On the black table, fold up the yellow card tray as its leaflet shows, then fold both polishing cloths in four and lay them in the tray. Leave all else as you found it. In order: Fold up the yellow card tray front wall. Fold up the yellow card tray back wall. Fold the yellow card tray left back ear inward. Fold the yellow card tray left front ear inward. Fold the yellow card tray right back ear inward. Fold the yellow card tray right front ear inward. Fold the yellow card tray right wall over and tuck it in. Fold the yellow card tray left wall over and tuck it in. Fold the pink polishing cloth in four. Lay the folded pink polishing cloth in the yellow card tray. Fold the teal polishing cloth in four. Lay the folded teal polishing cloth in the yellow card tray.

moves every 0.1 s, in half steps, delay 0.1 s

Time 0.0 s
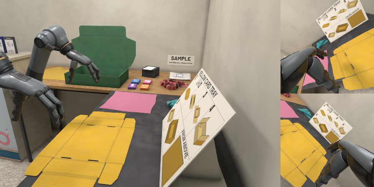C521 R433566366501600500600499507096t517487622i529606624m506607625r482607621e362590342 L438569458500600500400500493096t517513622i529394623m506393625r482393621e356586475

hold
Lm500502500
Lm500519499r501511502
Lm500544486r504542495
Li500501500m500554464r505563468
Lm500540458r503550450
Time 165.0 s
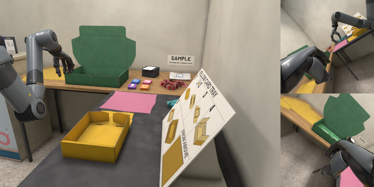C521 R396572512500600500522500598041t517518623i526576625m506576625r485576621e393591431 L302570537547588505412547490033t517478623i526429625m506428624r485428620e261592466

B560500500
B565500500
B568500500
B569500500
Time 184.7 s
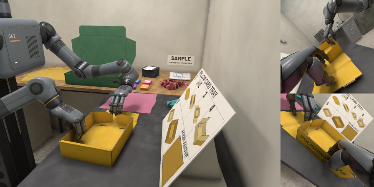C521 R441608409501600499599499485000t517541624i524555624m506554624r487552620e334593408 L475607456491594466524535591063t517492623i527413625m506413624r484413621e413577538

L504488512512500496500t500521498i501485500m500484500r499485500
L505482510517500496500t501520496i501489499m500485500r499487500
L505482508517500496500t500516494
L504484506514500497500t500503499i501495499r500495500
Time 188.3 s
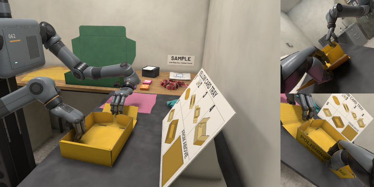C521 R441608409501600499599499485000t517541624i524555624m506554624r487552620e334593408 L474608454488588453523548585042t517482623i526425624m506423624r485423621e411578536

L497504480t499507500
L496502477503500499500t500504500
L495504474e504496495
R498516499 L495502473503500499500t500499500e507494498
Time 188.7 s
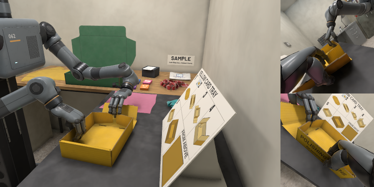C521 R441608409501600499599499485000t517541624i524555624m506554624r487552620e334593408 L473609450488589455523546586051t516489623i526422624m506422624r485422621e412578535

L497502475t500495500i500501500r500504500e508494501
L495502474502500501500t501491500i500503500m500501500r500505500e507494498
L493500472504500501500t501489500i500504500m500502500e507494494
R498516499 L495498468t501489499
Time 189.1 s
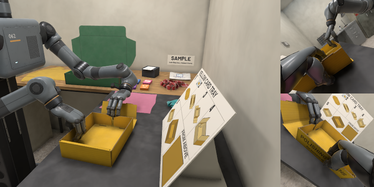C521 R441608409501600499599499485000t517541624i524555624m506554624r487552620e334593408 L472609446488589457523545586047t517487624i526424624m506422624r485426621e413577535

L495496473503500499500t500489499i500504500m500503500r500502500
L496494477505500498500t500493499m500503500r500503500
L496492477505500498500t500497500i500501500m500502500
L495492479505500498500t500500501i500499500e509492499
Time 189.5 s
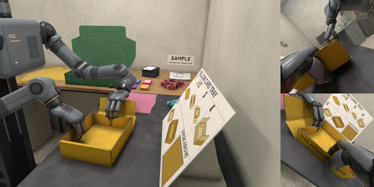C521 R441608409501600499599499485000t517541624i524555624m506554624r487552620e334593408 L471608441489591460524542588036t517480623i526428624m506426624r485429621e414576532

L496492482507500498500t500501500i500498500m500499500e510490502
L497494486507500498500i500498500
L498496489t500499500i500498500
hold
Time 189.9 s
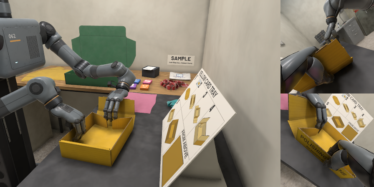C521 R441608409501600499599499485000t517541624i524555624m506554624r487552620e334593408 L470606439490593464524538589042t517484623i526426624m506425624r485430621e416574532

Lt500498500
Li500499500m500499500
R500516500 L501500498502500501500t500498500
L501492503504500500500i500499500
L502484507509500499500
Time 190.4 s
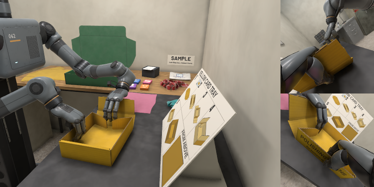C521 R441608409501600499599499485000t517541624i524555624m506554624r487552620e334593408 L470606439491593465524536590044t516485624i526425624m506424624r485430621e416574533

L501478509510500497500
L499476508511500498500
L497476503510500497500
L497474497507500498500
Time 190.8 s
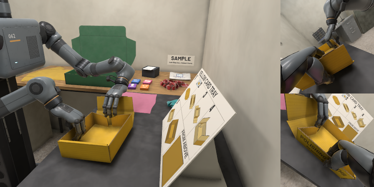C521 R441608409501600500599499485000t517541624i524555624m506554624r487552620e334593408 L470601441493596471525529592044t516485624i526425624m506424624r485430621e418573535

L495472496506500500500t501498500
L495470496504500500500
L496472494503500499500
L495476490t501499499i500497500m500497500r499492500
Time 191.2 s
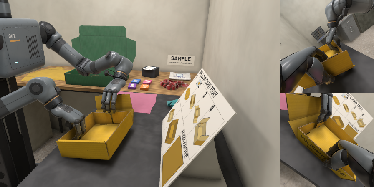C521 R441608409501600499599499485000t517541624i524555624m506554624r487551620e334593408 L469595440493596474525526593045t516486624i526425624m506424624r485430621e419571535

L493478485
L491480479t500497499m500498500
L492484476t500496500
L493488474495500502500r500499500
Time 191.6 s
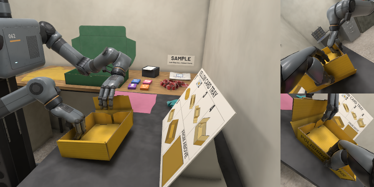C521 R441608409501600500599499485000t517541624i524555624m506554624r487551620e334593408 L467590437493597475525526593049t517487623i526422624m506421624r485422621e420570533

L493492472490500503500t501495500
L495496473490500503500t501495500
R498514499 L495498473490500503500
L495498474490500503500e501498496
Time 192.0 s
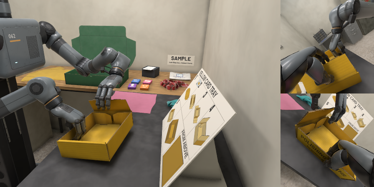C521 R441608409501600500599499485000t517541624i524555624m506554624r487551620e334593408 L465588431491594468524533591047t517485623i526422624m506421624r485422621e419571530

L497502480490500503500e504496506
L499502485489500502500e502498505
L499504487489500502500e497504501
L498504489490500503500t500497500
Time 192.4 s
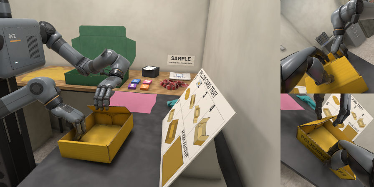C521 R441608409501600499599499485000t517542624i524556624m506554624r487552620e334593408 L465588427490592461524540589047t517485623i526422624m506421624r485422621e420570531

R496516500 L495506490490500503500
Rt503526488m500493497 L497506490490500503500
L499508491492500504500
L498508493492500504500t502496500
